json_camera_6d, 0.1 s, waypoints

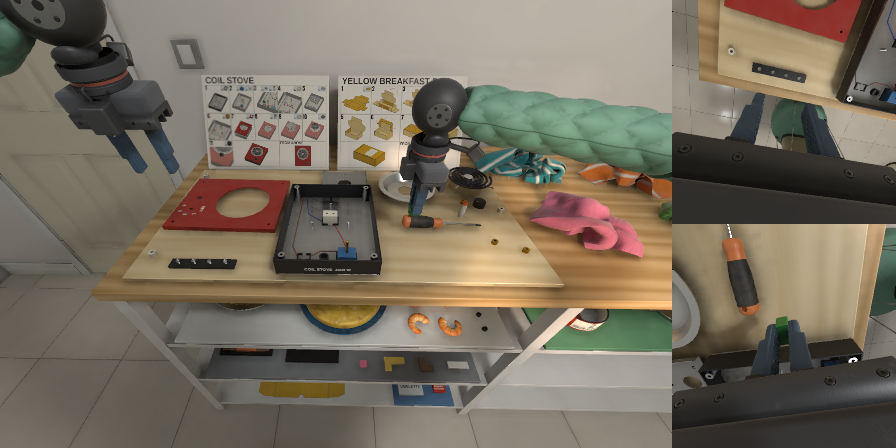R 175 -39 587, 1 75 66, 7 66 -75, 12. L -292 -96 431, 0 65 76, 100 1 -1, 43. Base. Camera 476, 0 -75 -66
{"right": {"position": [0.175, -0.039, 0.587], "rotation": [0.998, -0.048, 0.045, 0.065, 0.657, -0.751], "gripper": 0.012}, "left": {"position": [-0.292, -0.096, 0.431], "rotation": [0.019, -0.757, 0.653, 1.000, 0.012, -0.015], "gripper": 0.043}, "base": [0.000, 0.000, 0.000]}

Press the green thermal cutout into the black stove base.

{"right": {"position": [0.075, -0.022, 0.567], "rotation": [1.000, -0.019, 0.023, 0.030, 0.656, -0.754], "gripper": 0.000}, "left": {"position": [-0.293, -0.096, 0.432], "rotation": [0.019, -0.757, 0.653, 1.000, 0.012, -0.015], "gripper": 0.043}, "base": [0.000, 0.000, -0.001]}
